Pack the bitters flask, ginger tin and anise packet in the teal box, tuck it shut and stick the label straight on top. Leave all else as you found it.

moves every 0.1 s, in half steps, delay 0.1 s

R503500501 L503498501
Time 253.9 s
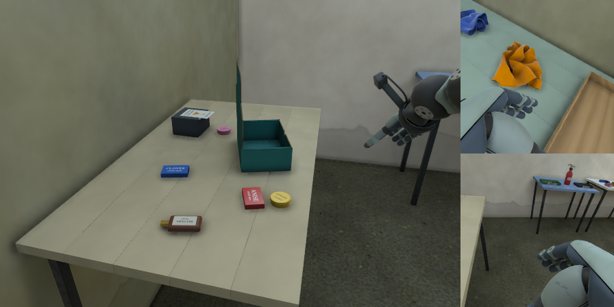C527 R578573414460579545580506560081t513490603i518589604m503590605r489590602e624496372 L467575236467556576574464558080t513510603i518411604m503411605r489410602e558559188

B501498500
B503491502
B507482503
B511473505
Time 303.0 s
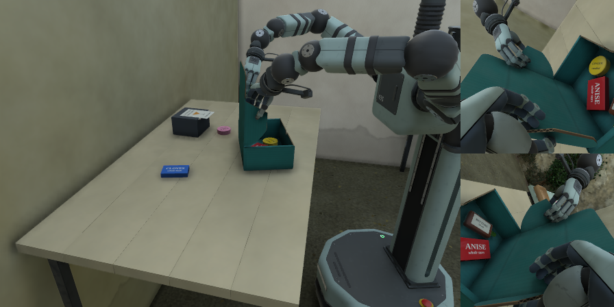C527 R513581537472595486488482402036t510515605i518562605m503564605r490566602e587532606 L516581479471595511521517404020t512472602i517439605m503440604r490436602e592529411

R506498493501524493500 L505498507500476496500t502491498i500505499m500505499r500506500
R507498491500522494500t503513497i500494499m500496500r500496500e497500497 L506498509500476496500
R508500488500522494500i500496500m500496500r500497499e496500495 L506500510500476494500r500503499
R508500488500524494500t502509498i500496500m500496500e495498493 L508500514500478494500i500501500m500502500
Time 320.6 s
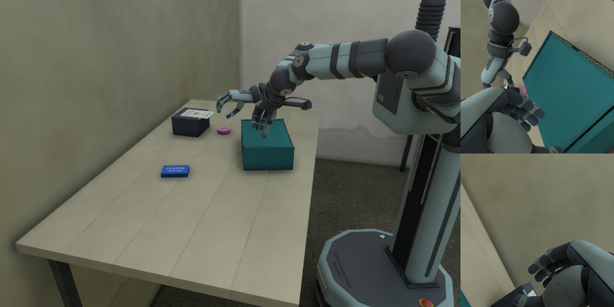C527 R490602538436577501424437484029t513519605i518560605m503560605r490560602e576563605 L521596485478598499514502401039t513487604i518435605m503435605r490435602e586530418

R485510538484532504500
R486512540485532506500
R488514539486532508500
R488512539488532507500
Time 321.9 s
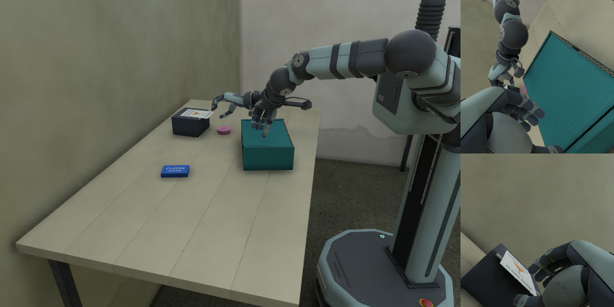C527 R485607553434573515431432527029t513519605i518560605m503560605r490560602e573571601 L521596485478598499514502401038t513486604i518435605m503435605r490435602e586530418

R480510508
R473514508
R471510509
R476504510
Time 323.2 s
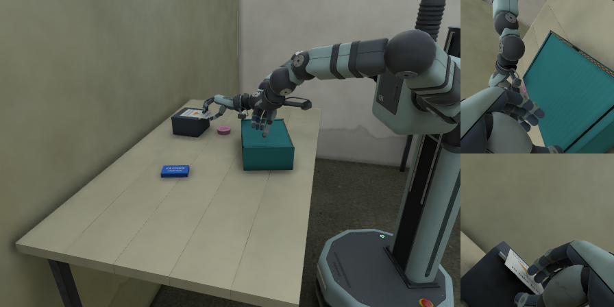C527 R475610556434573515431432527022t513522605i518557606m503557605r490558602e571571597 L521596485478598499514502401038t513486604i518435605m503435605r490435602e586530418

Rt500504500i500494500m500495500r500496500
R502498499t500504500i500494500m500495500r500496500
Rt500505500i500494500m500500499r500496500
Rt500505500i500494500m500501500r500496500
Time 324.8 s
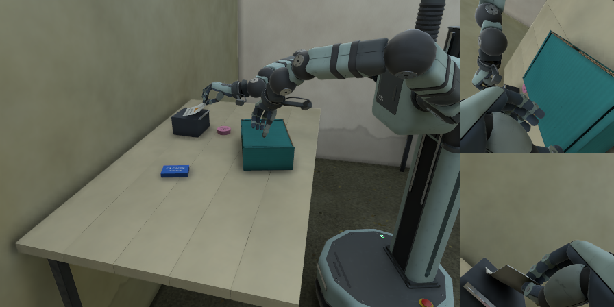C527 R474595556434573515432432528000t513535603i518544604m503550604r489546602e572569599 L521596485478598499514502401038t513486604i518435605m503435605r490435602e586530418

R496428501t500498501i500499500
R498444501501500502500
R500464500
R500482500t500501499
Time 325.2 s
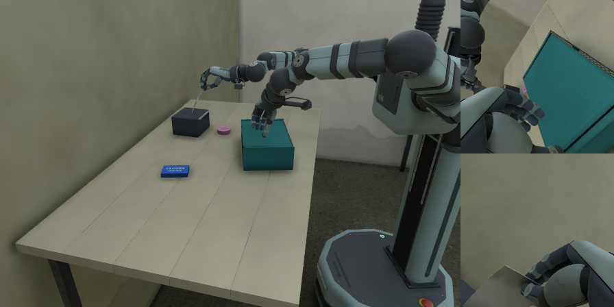C527 R473583557433573515432432527001t513533604i518544604m503549604r489545602e571567598 L521596485478598499514502401038t513486604i518435605m503435605r490435602e586530418

hold
hold
Rt500501500
R506498498
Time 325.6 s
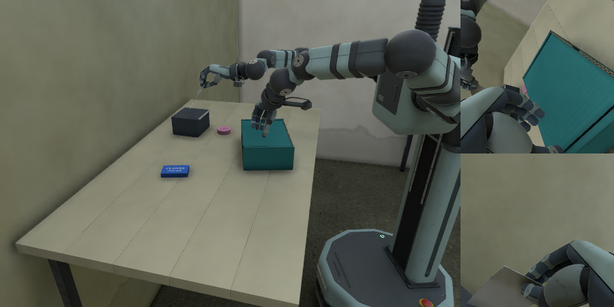C527 R472581557433573516432432527000t513534603i518544604m503549604r489545602e571566598 L521596485478598499514502401038t513486604i518435605m503435605r490435602e586530418

R513494490500498500500
R526490479501494502500
R548484457501490504500
R567480441500488504500
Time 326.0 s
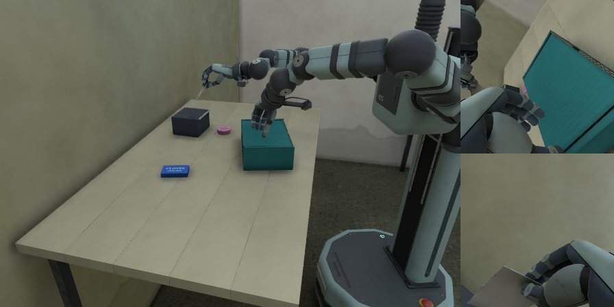C527 R476580554432572514432431525000t513534603i518544604m503549604r489545602e572566598 L521596485478598499514502401038t513486604i518435605m503435605r490435602e586530418

R577476428501486504500
R582474424502486506500
R586476423502486506500t500502500i500499500
R586480425501486504500t501502499m500499500
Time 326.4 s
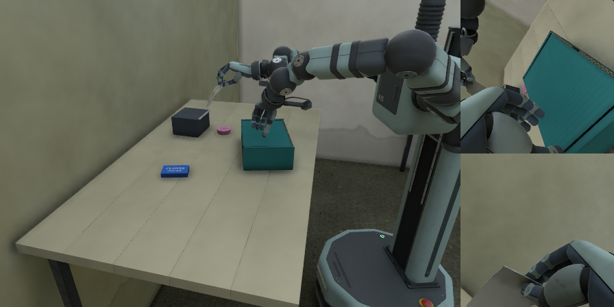C527 R492575538429570507432429518000t513534603i518544604m503549604r489545602e571572597 L521596485478598499514502401038t513486604i518435605m503435605r490435602e586530418

R588488428501488504500t501503499i500498499r500499500e495582448
R587496433500490504500t501504499i499497499e500570451
R586512436500490504500m500499500e500546463
R584528436500490504500r500499500e500524474
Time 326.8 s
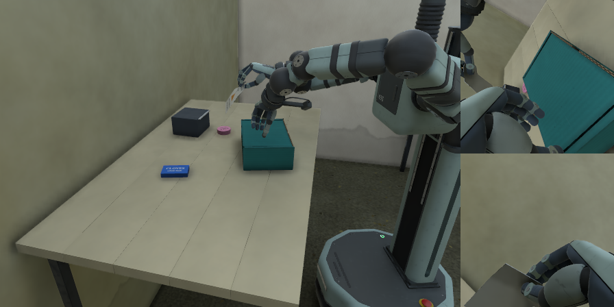C527 R509574523426568501433427512000t513534603i517544605m503548604r489544602e570588587 L521596484478598499514502401038t513486604i518435605m503435605r490435602e586530418

R581542440501490504500t501505499i500496499m500498500e497512477
R574548447501492502500t501505498
R556550463501494502500i500495498r500499500
R539552478t500506498
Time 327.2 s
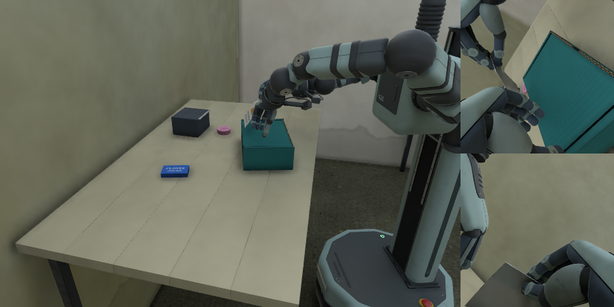C527 R525582511425566497434425507000t513535604i517544605m503547605r489544602e570593581 L521596484478598499514502401038t513486604i518435605m503435605r490435602e586530418

R525548492500498500500
R521544498t501507498r500499500
R522540500i500496499m500498499
R522538500t501505498
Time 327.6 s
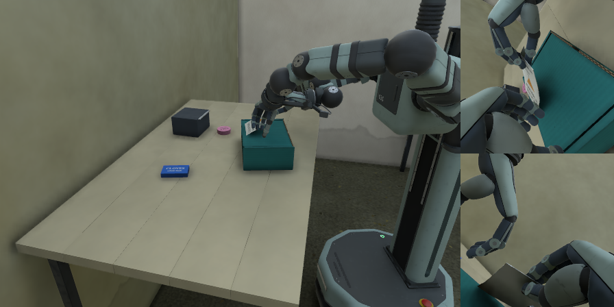C527 R530592509424565496435425506000t512535604i517543605m503547605r489543602e570593581 L521596484478598499514502401038t513486604i518435605m503435605r490435602e586530418

R520534501r501499500
R517530500i499495498
R515526500
R513524501e503510497
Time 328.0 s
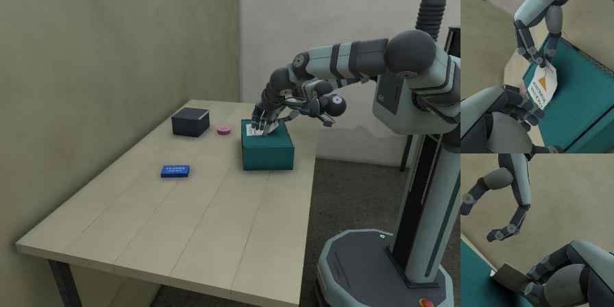C527 R534600509424565496434425506000t512534604i517543605m503547604r490542602e570594580 L521596484478598499514502401038t513486604i518435605m503435605r490435602e586530418

R511518500
R509512501
R504504500
hold
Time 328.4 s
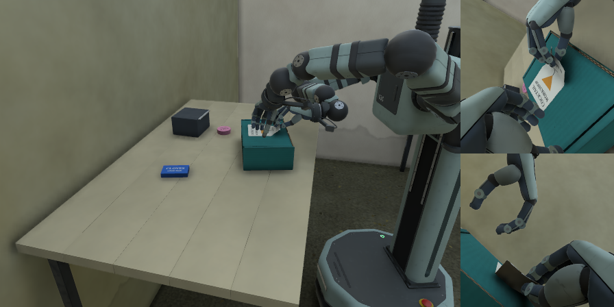C527 R536603509425565496434425506000t512534604i517543605m503547604r490542602e571596580 L521596484478598499514502401038t513486604i518435605m503435605r490435602e586530418

hold
hold
hold
hold
R501500504
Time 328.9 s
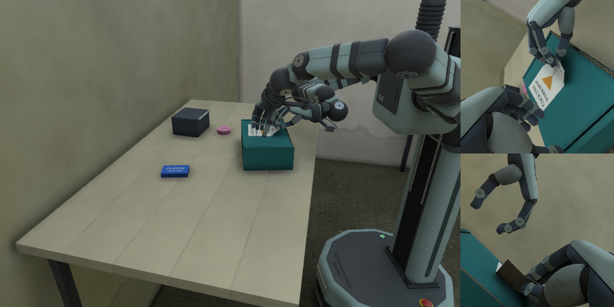C527 R536603509425566496434425506000t512534604i517543605m503547604r490542602e571596580 L521596484478598499514502401038t513486604i518435605m503435605r490435602e586530418

hold
hold
hold
R503498501496500500500
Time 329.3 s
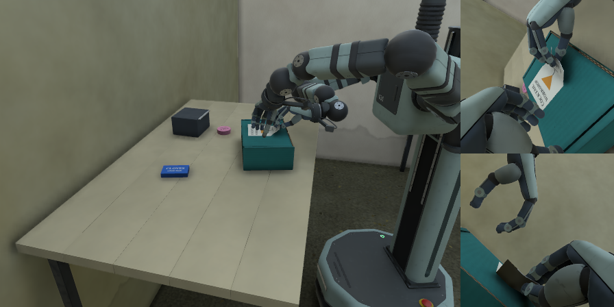C527 R536603509425566496434425506000t512534604i517543605m503546604r490542602e571596580 L521596484478598499514502401038t513486604i518435605m503435605r490435602e586530418

R503500501489498500500
R501502502485498500500
R501502504481496501500t501506498m500500501r500499499
R501502504483498500500
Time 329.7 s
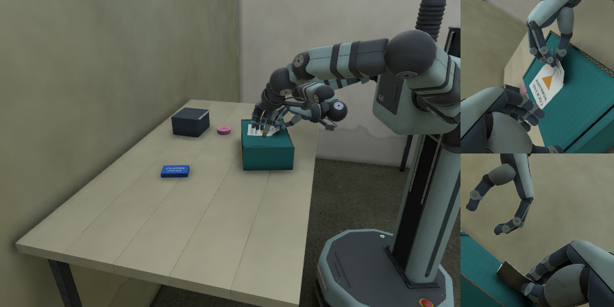C527 R536604509425565490434426511000t513534604i517543605m503546604r490542602e571595581 L521596484478598499514502401038t513486604i518435605m503435605r490435602e586530418

R501502504487498499500
hold
hold
hold
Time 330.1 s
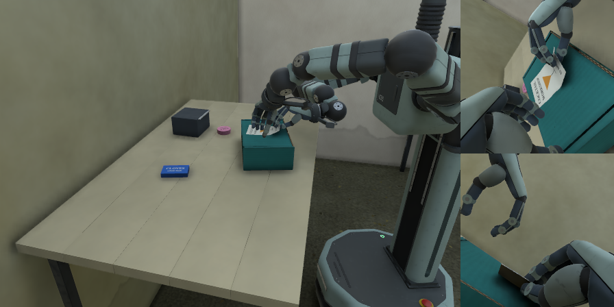C527 R536604509425564484434427516000t513534604i517543605m503547605r490542602e570593583 L521596484478598499514502401038t513486604i518435605m503435605r490435602e586530418

R501500502500498500500 L502500510
R501500502498494501500m500499499r499500500 L503502523
R501500502498490501500 L504506543
R501500504500486500500 L505510561
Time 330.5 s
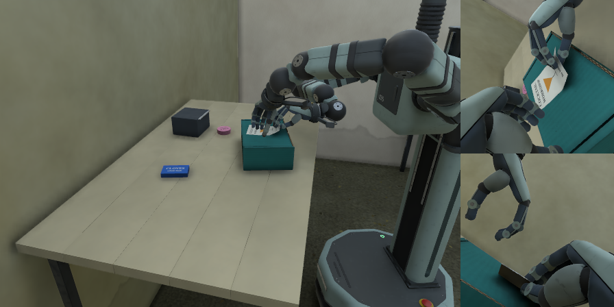C527 R536604509425564482434427515000t513534604i517543605m503546605r489542601e570592584 L521597487478598499514502401038t513486604i518435605m503435605r490435602e585530420

R500498504500482500500 L505510573501502502500
R501498504500482500500 L504510576e471510546
R501500504500482500500 L504512569500502500500e471512546
R501500502500484500500 L504514559e476512542
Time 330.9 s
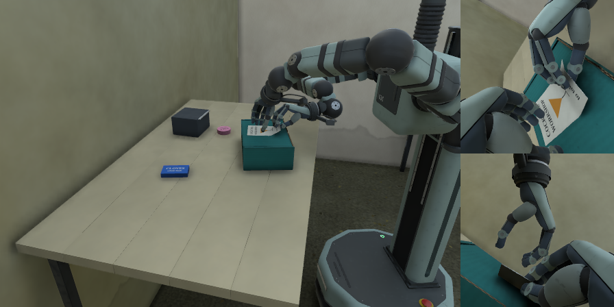C527 R536604509428564473433426506000t513534604i517543605m503546605r489542601e569585587 L522599502478597499513502401038t513486604i518435605m503435605r490435602e580530428

R501500502500488500500 L503514540
R503500501499494498500 L504518522
L503518507
R502498499 L503520501
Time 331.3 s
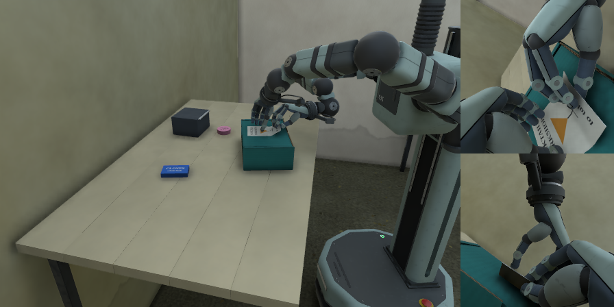C527 R536604510430564468432427501000t513534604i517543605m503546604r489543602e568577588 L522603510478598499512502401038t513486604i518435605m503435605r490435602e576532434

L502516499
Rt500505499i500496499 L502512499
Rt500502500i500499500
Rt501500500i500501500m500501500r500500499 L501508497498500501500
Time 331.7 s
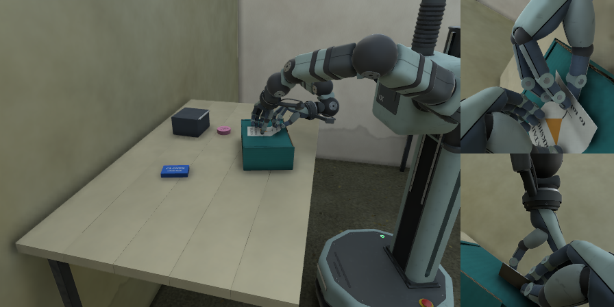C527 R536604510430564468432427501000t512534604i517543605m503546604r489543602e568577588 L522605510477597500512502401038t512486604i517436605m503435605r490435602e576534434

Rt500499499r500501500
Rm500502500r500501500
Rt501499500i500502500m500502500r500501500 Lt500499500i501499501
Rt501497500i500504500m500504500r500503500
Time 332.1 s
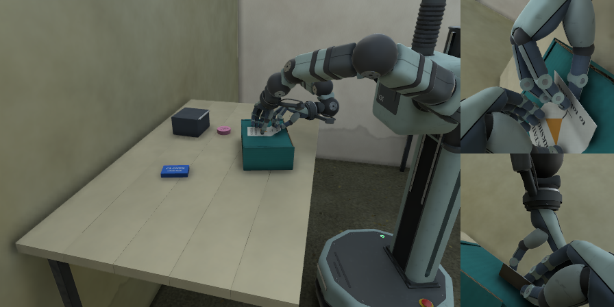C527 R536604510430564468432427501002t512532604i517544605m503547604r489544602e568577588 L522605510477597499512502401038t513487604i517436605m503435605r490435602e576534435

Rt501492500i500509500m500507500r500507500
Rt501490500i500510500m500507501r501507500
Rt502490500r501508500
R504498500t502492500r500506501 Li500498500
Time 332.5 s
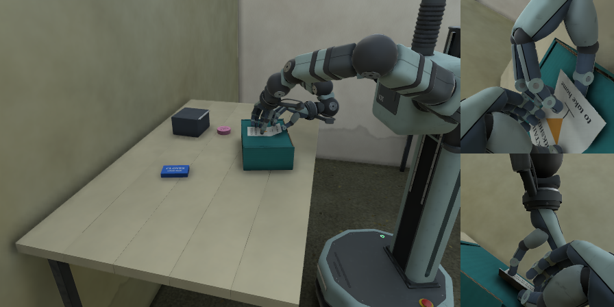C527 R535604510430564468432427502017t512525604i517553605m503554605r489551602e567577588 L522605510477597500512503401037t513486604i518436605m503435605r490435602e576534434

hold
R506500500500498500500t502493501
Rr500501500 Li500497501
hold
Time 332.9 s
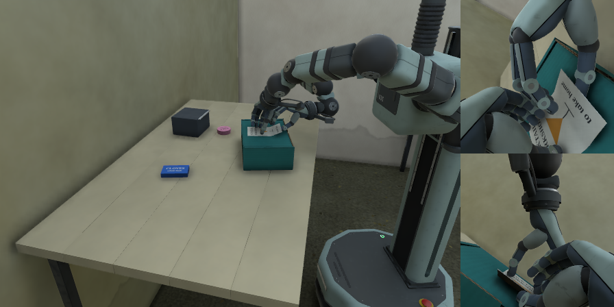C527 R535604510430564467432426501020t513523603i517556605m503555605r489556602e567576588 L522605510477597500512502401037t512486604i518436605m503435605r490435602e576534434

R506500500
R509500501500498500500t502494502
R512500502500496500500
R513500501502494499500t500495502 L502508499i500497500
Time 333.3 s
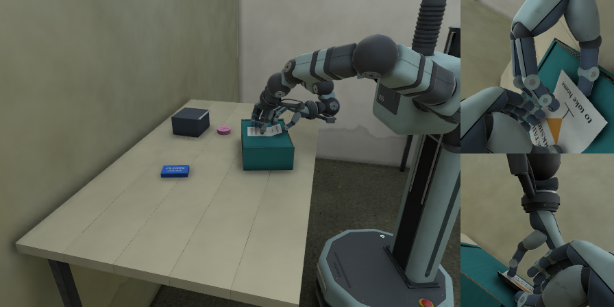C527 R537604510430563466432426501021t514522604i517556605m503555605r489556602e567576588 L522605510477597500512503401037t513486604i518436606m503435605r490435602e576534434

R516500502502494499500t499495501
R519500505500492500500
R522498511500490500500t498495500e498466505
R525496514500490500500e501458508
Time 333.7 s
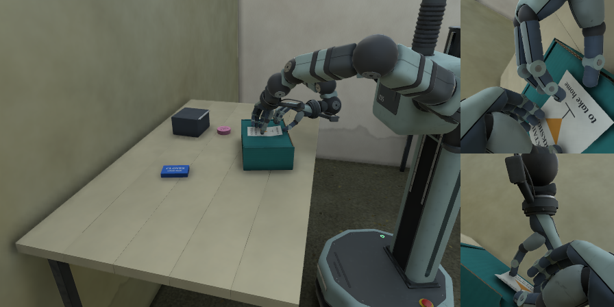C527 R540604510432564463432426497022t514522605i517556605m503555605r489556602e568574589 L522605510477597500512503401037t512486604i517436605m503435605r490435602e576534434

R520494513500492500500e500464506 Lt500501500
R514496509500494500500t498497501e501474502
R509498505
Rt498500500
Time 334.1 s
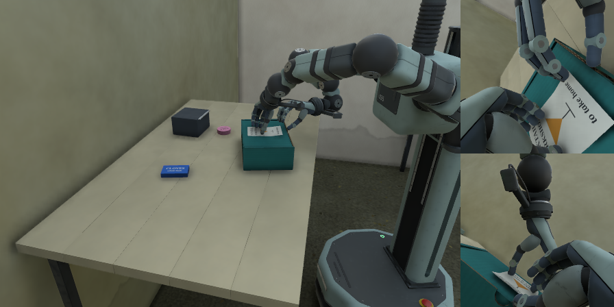C527 R543603512434563459433426493024t513519605i517556605m503555605r489556602e568567591 L522605510477597500512502401038t512486604i517436605m503435605r490435602e576534434

Rt499503499 Li501496500
Rt501505499 Lt501500501i501496501
hold
hold
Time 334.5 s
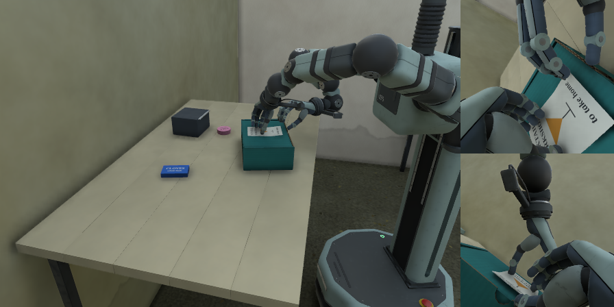C527 R544603513435564459433426493023t512521605i517556605m503555605r489556602e568567591 L522605510477597499512502401037t513486605i518436605m503435605r490435602e576534434

Lt500501500
R501500497 Li500496500
hold
Li500495500
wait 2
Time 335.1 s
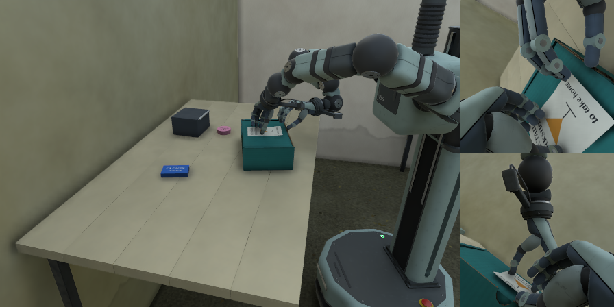C527 R544603512435564459433426493021t513523604i517556605m503555605r489556602e568567591 L522605510477597499512502401038t513486605i518435605m503435605r490435602e576534434

R500496506503504501500 L503498501
R498494516505508502500 L498490505
R493490531506516504500 L481482507i501498500
R488484541509522507500t500498500i501502500m500503500r500502500 L465478505i500503500
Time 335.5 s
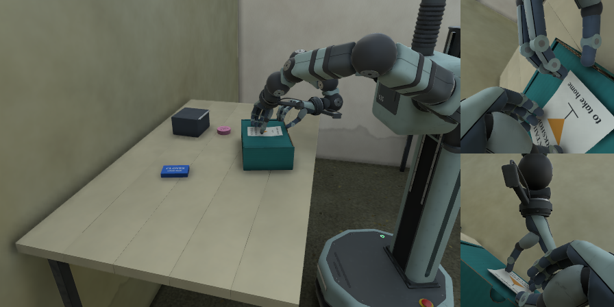C527 R543602515432564463433426494021t513523604i517556605m503555605r489556602e569568593 L521604511478597499512502401040t513486605i518431606m503435605r490435602e576533435

R479484551511526506500t500495500i501505500m500505500r500505500 L468494502i500504500
R472484554511526506500 L478512500
R465484557509522507500i500503500e521500532 L491520499
R463482558509518505500t500499500 L499518498
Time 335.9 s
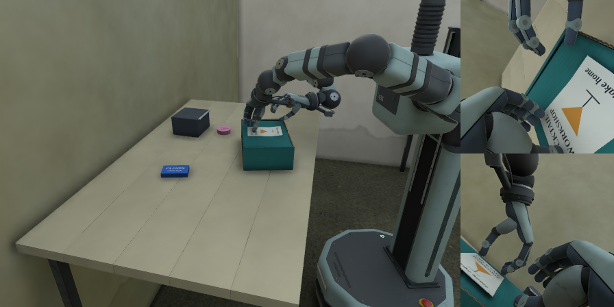C527 R537599526424563481436423500029t512518605i518560605m503560605r489561602e574572602 L515604511477597499512502401038t513486605i518435606m503435605r490435602e574534439

R464482562506514504500t500496500i500504500m500504500r500504500
R468480565505512502500t500493500i500507500m500507500r500507500 L504502499
R468478565t500490500i500510500m500510500r500510500 L512492497
R473478562t500489500i500510500m500511500r500510500 L523482497t501500500
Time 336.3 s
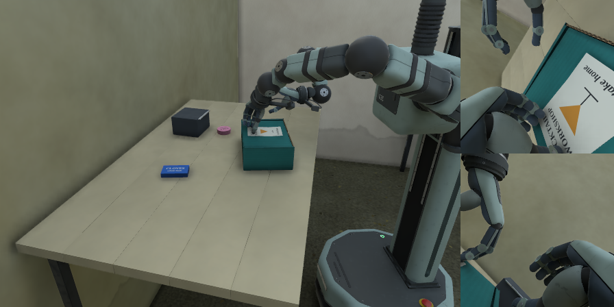C527 R528595542422562492438422503043t512512605i518567605m503567605r489568602e580565610 L516605511477597499512502401038t512486605i518435605m503435605r490435602e574534439

R480480553500502500500t500489500i500511500m500511500r500511500e504424494 L536478499
R487484542t500489500i500511500m500511500r500511500e496422480 L546486497
R488486535t500489500m500511500r500510500e493398455 L549490498
R490490528t500489499i500509500m500511500r501508500e489392434 L555496498
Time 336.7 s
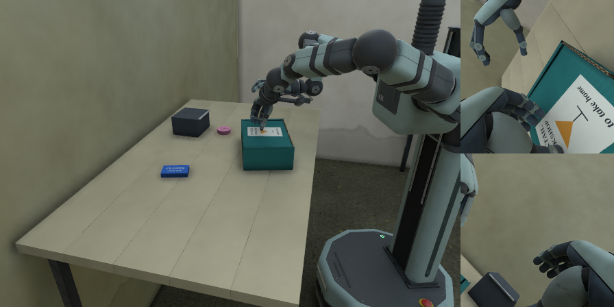C527 R525592551422562492438422503068t512500605i518580605m503579605r489580603e580553609 L523602511477597499512502401038t513486605i518435606m503435605r490435602e576531436

R490488528t500492499m500508500r501507500e494398425 L566502498e513496473
R495490519i500506499r500506499e497434443 L555512498
R499494509e500472472 L532516500
R501500504 L513518501
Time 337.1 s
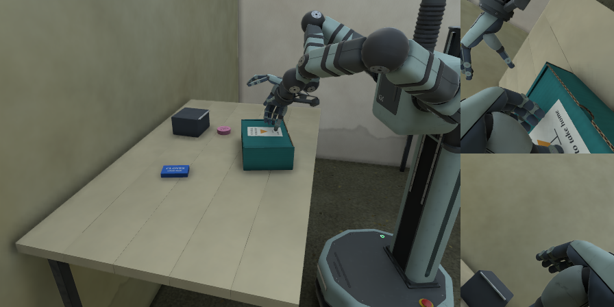C527 R523590556421561492438421503081t512490603i518588605m503589606r490589602e579533597 L534603511477597499512502401038t513486605i518435606m503435605r490435602e579530431

L504518500
L502512499
hold
hold
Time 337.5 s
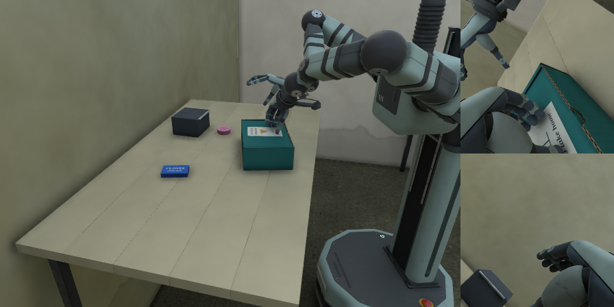C527 R522590556422562492438422503081t512490603i518589604m503589606r489590602e579532596 L535606511477597499512502401038t513486605i518436605m503435605r490435602e578531430

Lt499500500
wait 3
R503500497
hold
Lt501500500
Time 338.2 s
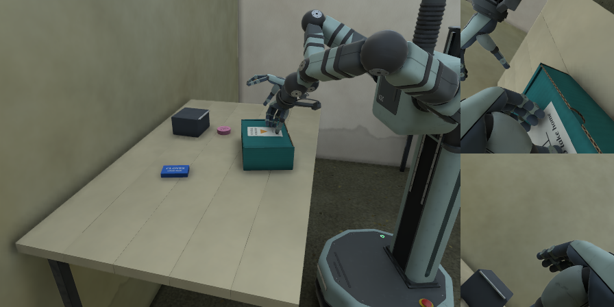C527 R522590556422562492438422503081t512490603i518589604m503589606r489590602e579532596 L535606511477597499512502401038t512486605i518436605m503435605r490435602e578531430

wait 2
Li500499500
L501502497
L501494497
L503482497
R506498498 L504464490502498499500
L506456476506496498500t500502500i500498500m500498500r500498500
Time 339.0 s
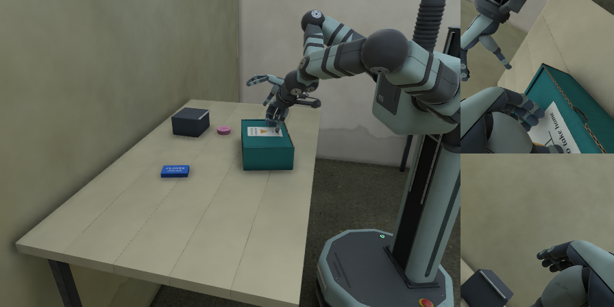C527 R522590556422562492438422503081t512490603i518589604m503589606r489590602e579532596 L535603511478597499512502401038t513486605i518435605m503435605r490435602e579530430

L508460454512492497500t500506500i500495500m500494500r500494500
L508468432518488497500t500509500i500492500m500491500r500491500
L509474419519486494500t500511500i500490500m500490500r500490500
L507476415519486494500t500511500i500489500m500489500r500489500
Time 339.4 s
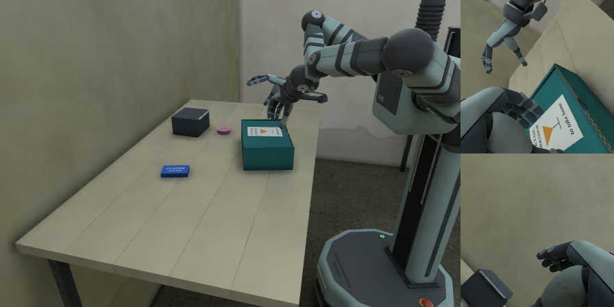C527 R523590556422562492438422503081t512490603i518589604m503589606r489590602e580532597 L536596500479598507519511403052t513493605i518428605m503428605r490428602e585529419

L508476417521486494500t500511500i500491500m500489500r500490500
L510476416521484494500t500511499i500490499m500489500r500491500e559542421
L510476416522484496500t500509498m500491500r500493500
L510478416520484496500i500495499r500494500
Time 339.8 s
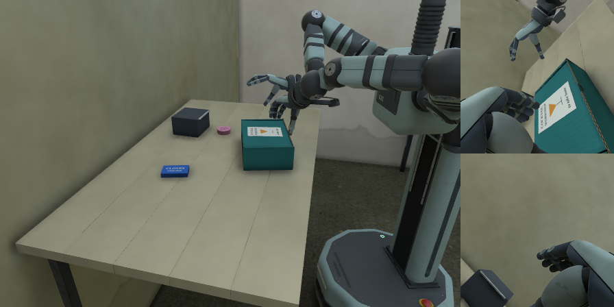C527 R523590556422562492438422503081t512490603i518589604m503589606r489590602e580532597 L537591483482596520531525408079t513507604i518415605m503414605r490415603e598536402

L509478421519486494500i500497499
L509480430517488495500t500501500
L507484448514490497500i500499500
L504490466507494497500
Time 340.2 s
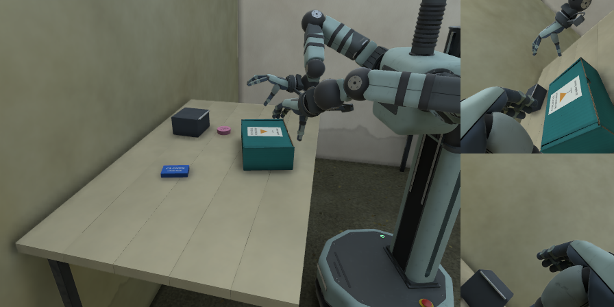C527 R523590556422562492438422503081t512490603i518589604m503589606r489590602e580532597 L539586467482593531540536416080t513511603i518411604m503411605r489410603e611544390

L503494486
L501498497
L501498504500500500500
hold
